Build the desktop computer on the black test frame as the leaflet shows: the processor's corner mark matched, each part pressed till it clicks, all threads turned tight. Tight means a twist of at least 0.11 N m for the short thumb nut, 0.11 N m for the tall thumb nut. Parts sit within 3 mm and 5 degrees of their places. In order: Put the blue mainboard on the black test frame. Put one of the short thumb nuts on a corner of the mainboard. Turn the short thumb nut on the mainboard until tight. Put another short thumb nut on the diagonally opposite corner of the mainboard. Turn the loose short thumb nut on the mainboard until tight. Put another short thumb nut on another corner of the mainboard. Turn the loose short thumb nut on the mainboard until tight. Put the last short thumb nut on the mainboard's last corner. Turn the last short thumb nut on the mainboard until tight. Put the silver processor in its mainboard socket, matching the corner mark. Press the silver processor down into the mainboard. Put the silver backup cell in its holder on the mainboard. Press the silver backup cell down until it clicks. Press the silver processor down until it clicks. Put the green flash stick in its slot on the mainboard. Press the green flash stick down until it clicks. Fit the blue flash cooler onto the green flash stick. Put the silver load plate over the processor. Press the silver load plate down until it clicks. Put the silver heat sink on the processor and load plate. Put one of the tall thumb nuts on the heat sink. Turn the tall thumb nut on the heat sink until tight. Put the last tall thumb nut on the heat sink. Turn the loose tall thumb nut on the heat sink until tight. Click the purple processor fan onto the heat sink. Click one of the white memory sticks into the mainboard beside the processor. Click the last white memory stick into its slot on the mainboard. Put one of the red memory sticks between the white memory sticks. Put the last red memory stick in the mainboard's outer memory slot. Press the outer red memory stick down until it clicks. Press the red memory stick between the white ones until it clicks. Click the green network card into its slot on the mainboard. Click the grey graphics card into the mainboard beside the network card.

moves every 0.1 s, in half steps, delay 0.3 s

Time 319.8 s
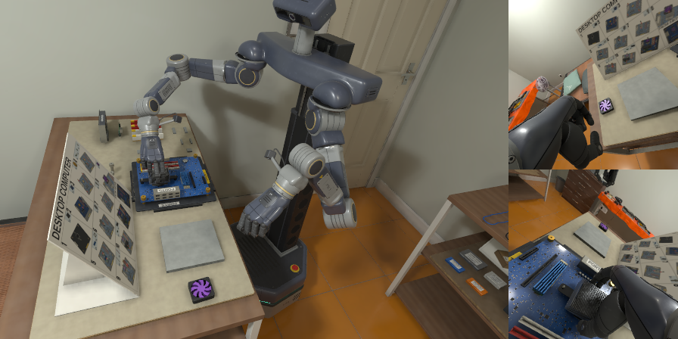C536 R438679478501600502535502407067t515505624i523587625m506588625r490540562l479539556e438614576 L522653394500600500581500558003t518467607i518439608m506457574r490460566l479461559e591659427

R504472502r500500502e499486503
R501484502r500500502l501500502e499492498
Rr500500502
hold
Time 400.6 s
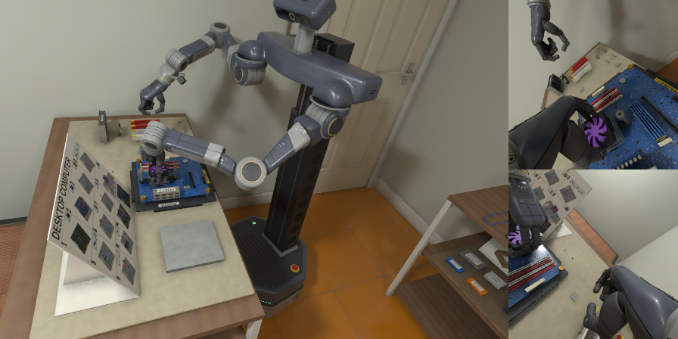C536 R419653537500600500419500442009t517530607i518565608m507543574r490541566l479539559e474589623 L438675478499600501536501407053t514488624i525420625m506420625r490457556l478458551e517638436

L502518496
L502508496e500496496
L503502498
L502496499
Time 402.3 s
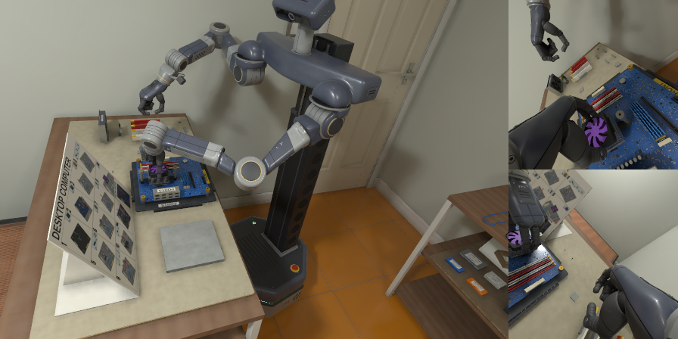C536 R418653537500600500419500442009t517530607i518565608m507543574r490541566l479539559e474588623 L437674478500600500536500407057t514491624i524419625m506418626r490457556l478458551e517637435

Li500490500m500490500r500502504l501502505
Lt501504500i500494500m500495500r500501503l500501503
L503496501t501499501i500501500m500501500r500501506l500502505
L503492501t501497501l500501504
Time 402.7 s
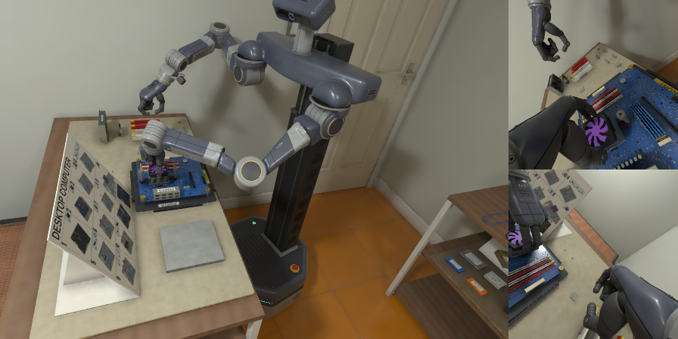C536 R418653537500600500419500442009t517530607i518565608m507543574r490541566l479539559e474589623 L437674478499600500536500407071t514497624i524411626m507411626r490458558l478459553e517637435

L503484501r500501505
L504474500r500500502
L504474500r500500502l501500501
L503480501
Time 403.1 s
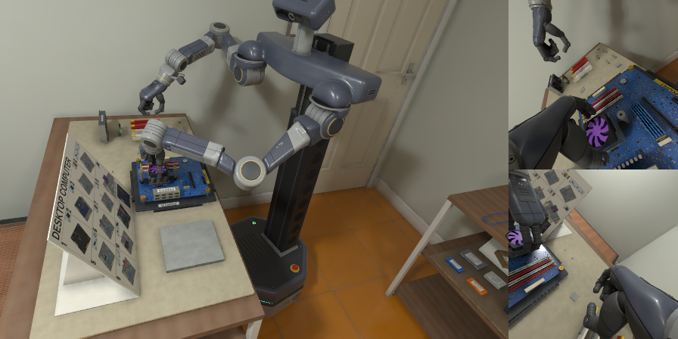C536 R418653537500600500419500442009t517530607i518565608m507543574r490541566l479539559e474589623 L437672478499600500536500407069t515496625i523411625m506411626r490460564l478461558e517636435

L503488501l500500501
Ll500500501
hold
hold
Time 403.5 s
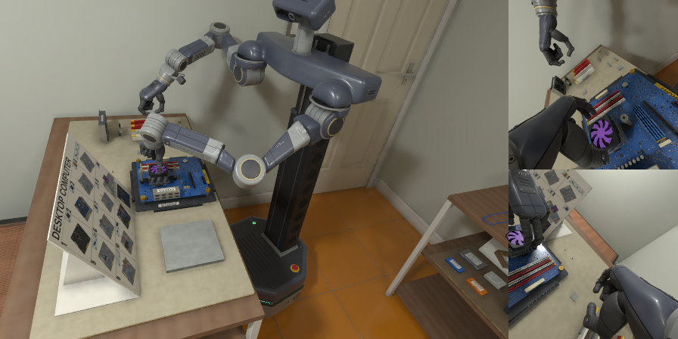C536 R418653537500600500419500442009t517530607i518565608m507543574r490541566l479539559e474589623 L437668478500600500536500407069t515495625i524411626m506412626r490460566l479461559e516635435

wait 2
R503488501 L503484501t500493500i500508500m500508500
R505476497 L503468501t500489500i500511500m500512500
R512460488 L503462501t500489500i500511500m500512500
R524452474e489500493 L503466498t500490500i500512500m500513500
R545472450e469502479 L503478498t500490500i500512500m500513500
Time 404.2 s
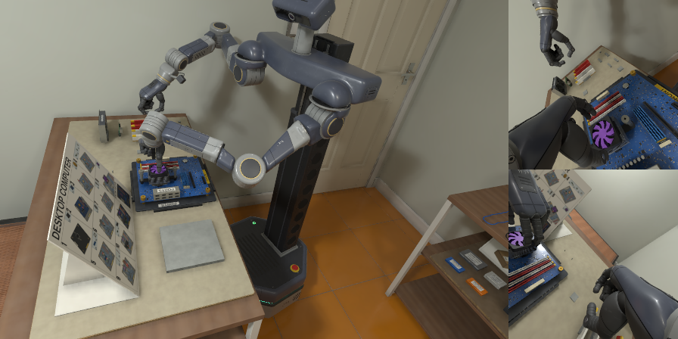C536 R418651537500600500419500442009t517530607i518565608m507543574r490541566l479539559e474587623 L437665478500600500536500407056t515490625i524418626m506418626r490460566l479461560e516633434

R563502430e446510465 Lt500490500i500512500m500508500
R569520421e429524452 Lt500489500i500506500m500506500
R568528419 Lt500496499i500503499m500505499
R567528425 Lt502479493i499512496m499513495r500500498l500500498
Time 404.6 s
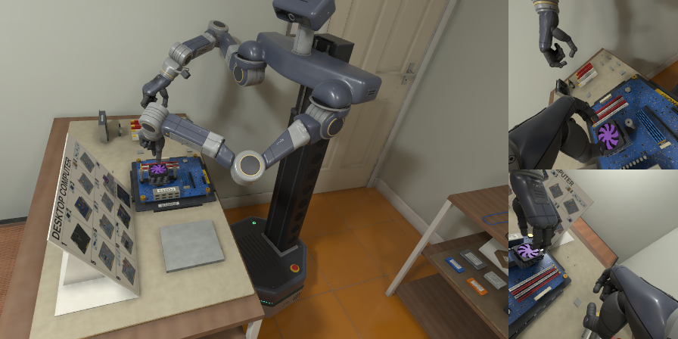C536 R427645527500600500419500442009t517530607i518565608m507543574r490541566l479539559e468587619 L438660478500600500536500407028t515477625i524433626m506434626r490460566l479461560e515631434

R560524433 Lt500494498i500504499m500504498r499500500l500500499
R544516453 Lt502482494i499509498m500507497r500500498l500500498
R528508469e471498456 Lt499509503i501494502m500493502r500500501l500500501
R515504486 Lm500494503
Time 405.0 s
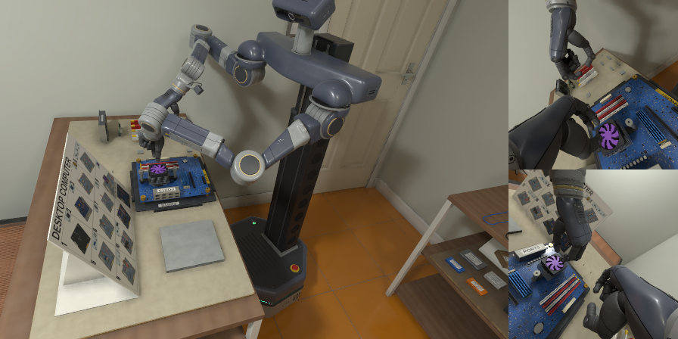C536 R440652510500600500419500442009t517530607i518565608m507543574r490541566l479539559e452591604 L437660478500600500536500407002t516461621i523443623m506444623r490460565l478461558e515631434

hold
hold
Lm500499500
hold
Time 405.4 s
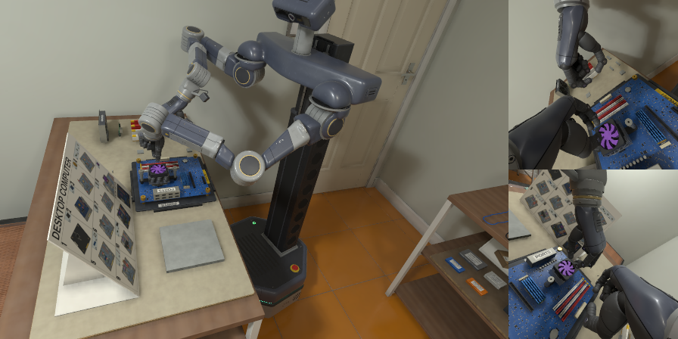C536 R444653506500600500419500442009t517530607i518565608m507543574r490541566l479539559e448591599 L438660478500600500536500407016t515468624i524437625m506438625r490460566l478461559e515631434

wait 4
R504498500
hold
R503498498
hold
hold
hold
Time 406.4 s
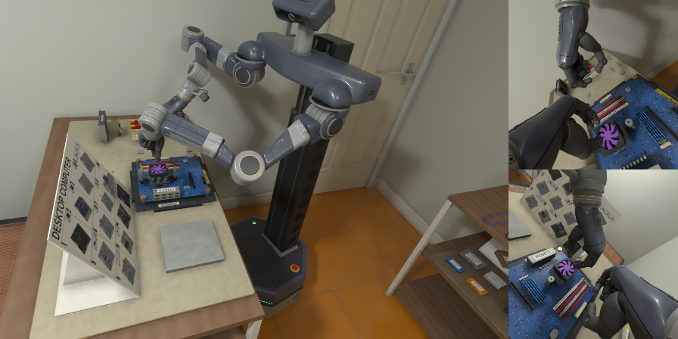C536 R444653506500600500419500442009t517530607i518565608m507543574r490541566l479539559e448591599 L438660478500600500536500407018t515470624i524437625m506437625r490460566l478461559e515631434

Re496520498
Re494544501
Re494554501
hold
hold
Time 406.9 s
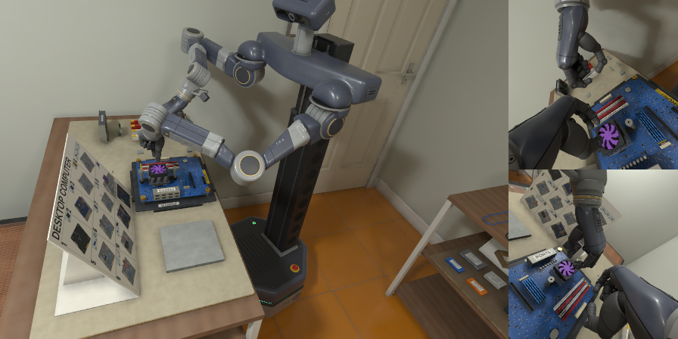C536 R444653506500600500419500442009t517530607i518565608m507543574r490541566l479539559e448595599 L438660478500600500536500407018t515470624i524437625m506437625r490460566l478461559e515631434

hold
hold
B500500496
B500500488
B500500478
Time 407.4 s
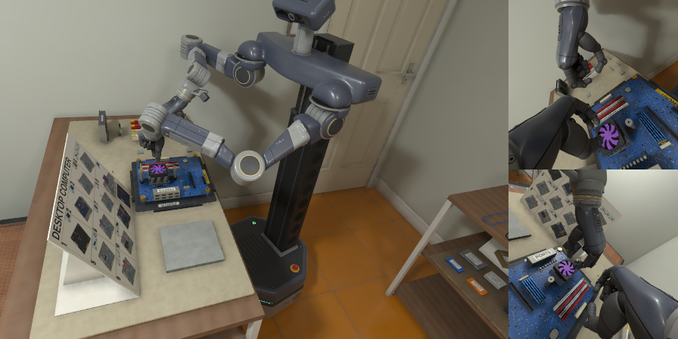C536 R444653506500600500419500442009t517530607i518565608m507543574r490541566l479539559e447599599 L438660478500600500536500407018t515470624i524437625m506437625r490460566l478461559e515631434

B500500469
B500500461
B499500453
B499500446
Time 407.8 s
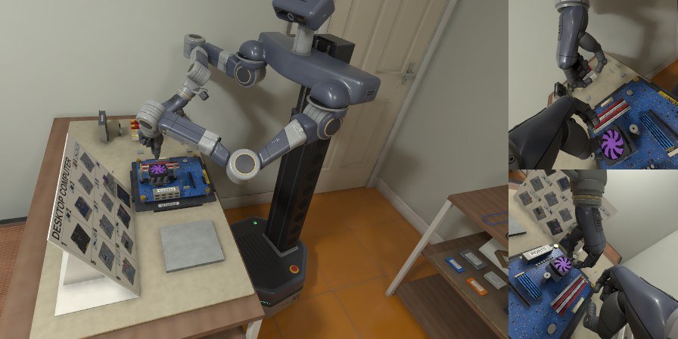C536 R443653513500600500415500447009t517530607i518565608m507543574r490541566l479539559e452599606 L435660486500600500530500405018t515470624i524437625m506437625r490460566l478461559e509631437

B499501439
B500501434
B500500429
B500500425
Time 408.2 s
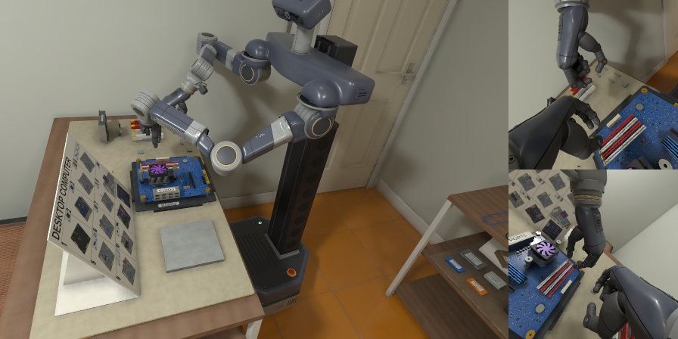C536 R442653532500600500408500461009t517530607i518565608m507543574r490541566l479539559e466599622 L430660506500600500514500401018t515470624i524437625m506437625r490460566l478461559e495631446

B499500422
B499500421
B499501420
B499501421
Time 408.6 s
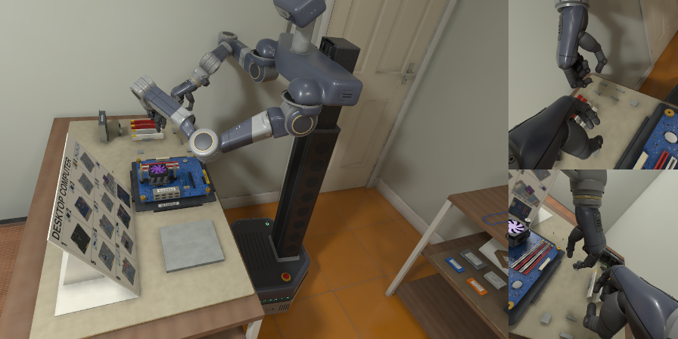C536 R446653558500600500401500483009t517530607i518565608m507543574r490541566l479539559e490599640 L428661536500600500491500400018t515470624i524437625m506437625r490460566l478461559e478631462

B499500423
B500500425
B500501429
B500501434
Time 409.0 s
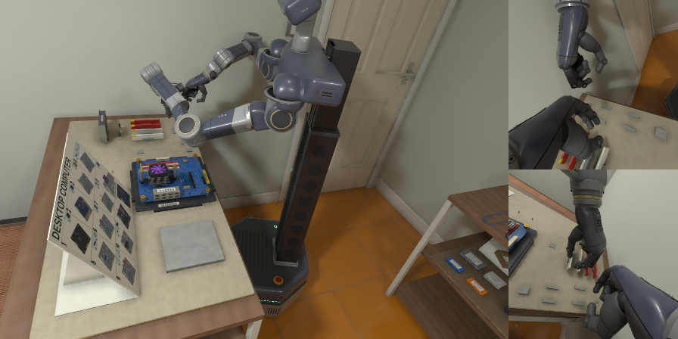C536 R457653584500600500400500508009t517530607i518565608m507543574r490541566l479539559e520599653 L434660567500600500467500405018t515470624i524437625m506437625r490460566l478461559e465631484

B499500440
B499500446
B500500453
B500500461
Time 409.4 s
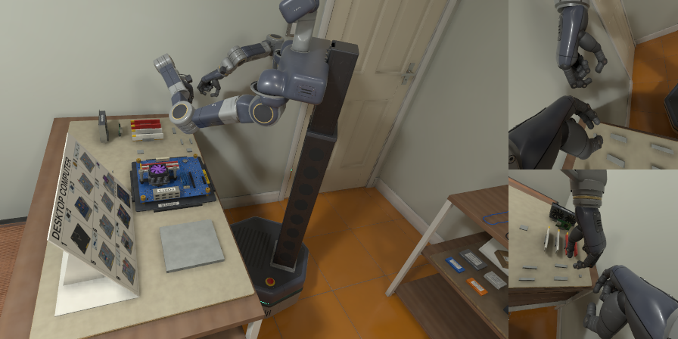C536 R471653604500600500404500528009t517530607i518565608m507543574r490541566l479539559e546599658 L445660592500600500449500414018t515470624i524437625m506437625r490460566l478461559e458631504

B500500470
B500500479
B500500488
hold
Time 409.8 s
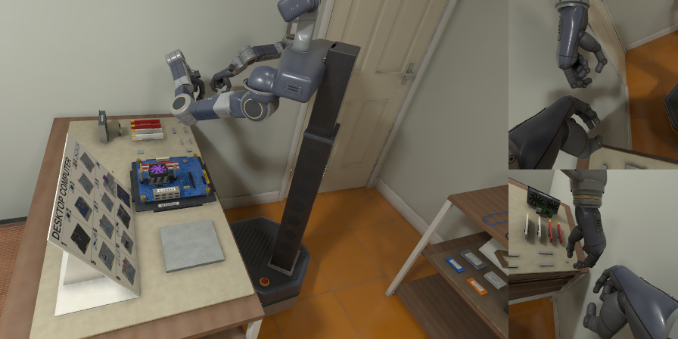C536 R481653614500600500408500540009t517530607i518565608m507543574r490541566l479539559e563599659 L454660605500600500438500421018t515470624i524437625m506437625r490460566l478461559e456631516

hold
hold
hold
hold
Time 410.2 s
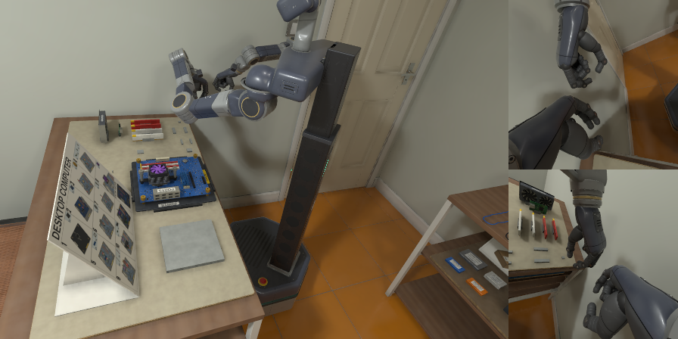C536 R483653616500600500409500542009t517530607i518565608m507543574r490541566l479539559e565599659 L456660607500600500437500422018t515470624i524437625m506437625r490460566l478461559e456631518

L492500486500494500500
L477504469500484500500
L455510448500472500500
L436512429500462500500
L426514416500454500500
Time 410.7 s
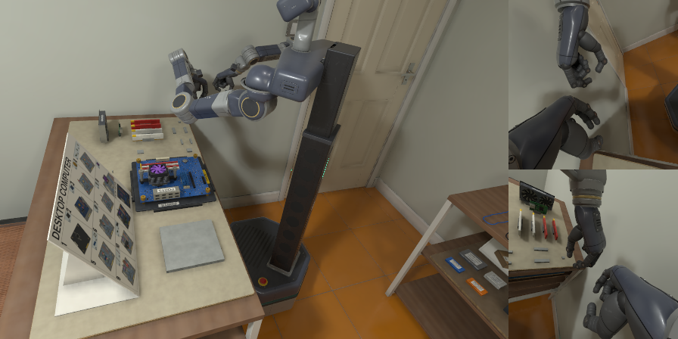C536 R483653616500600500409500542009t517530607i518565608m507543574r490541566l479539559e565599659 L454661606500600500440500420018t515470624i524437625m506437625r490460566l478461559e455633515

L422516414500450500500e500530414
L421518412500450500500e504524418
L421516412500450500500
L420516413500450500500
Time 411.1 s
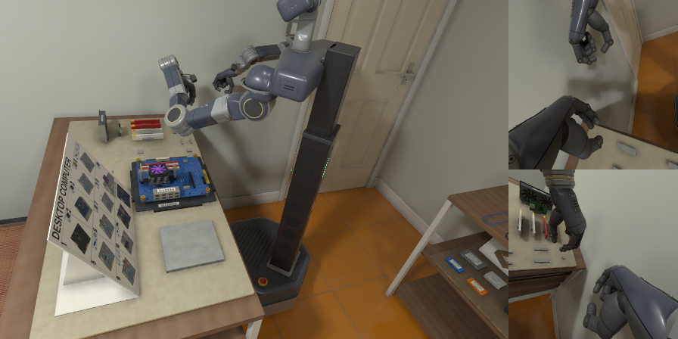C536 R483653616500600500409500542009t517530607i518565608m507543574r490541566l479539559e565599659 L439664590500600500467500406018t515470624i524437625m506437625r490460566l478461559e454640497

L420518413500450500500
L424518417500452500500
L431522425498458501500e513512460
L451540446498470501500e516514472
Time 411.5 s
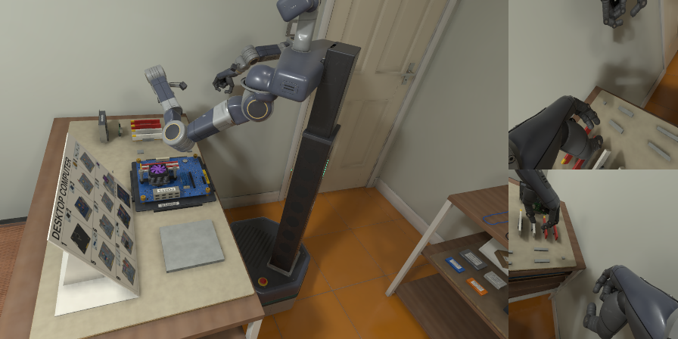C536 R483653616500600500409500542009t517530607i518565608m507543574r490541566l479539559e565599659 L421668572500600501505501400018t515470624i524437625m506437625r490460566l478461559e457646483

L472554465498482501500e520520486
L488546484500490500500
L498526497
L503510501
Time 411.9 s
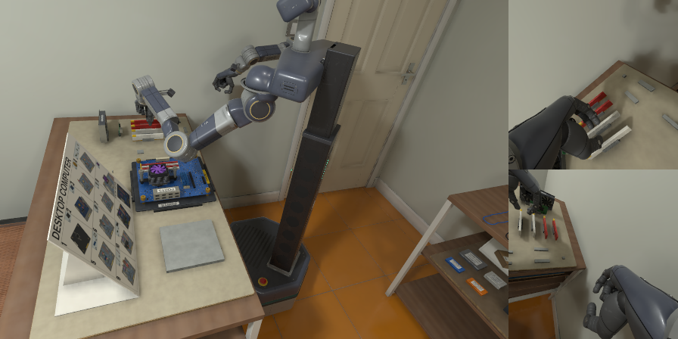C536 R483653616500600500409500542009t517530607i518565608m507543574r490541566l479539559e565599659 L408675558500600500533500405018t515470624i524437625m506437625r490460566l478461559e461650476

hold
hold
hold
hold
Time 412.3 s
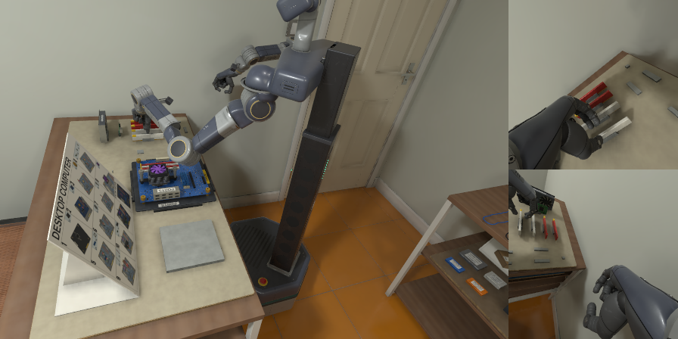C536 R483653616500600500409500542009t517530607i518565608m507543574r490541566l479539559e565599659 L406681557500600500535500406018t515470624i524437625m506437625r490460566l478461559e462651476

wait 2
L502504499500502500500
L501512497
L501522497500502500500
L502526499
L503522501
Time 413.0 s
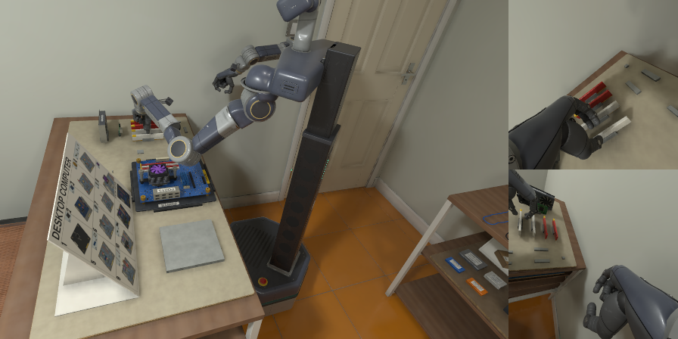C536 R483653616500600500409500542009t517530607i518565608m507543574r490541566l479539559e565599659 L406682556500600500534500406018t515470624i524437625m506437625r490460566l478461559e463652476

L502514499
L501506497
hold
hold
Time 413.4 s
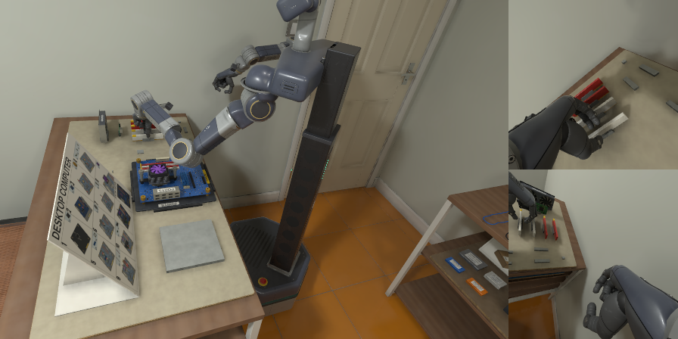C536 R483653616500600500409500542009t517530607i518565608m507543574r490541566l479539559e565599659 L406687557500600500534500406018t515470624i524437625m506437625r490460566l478461559e464654476

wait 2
Lt500496500i500504500m500505500
hold
Lt500496500i500505500m500505500
Lt500497500i500505500m500506500
Lt500497500i500505500m500505500
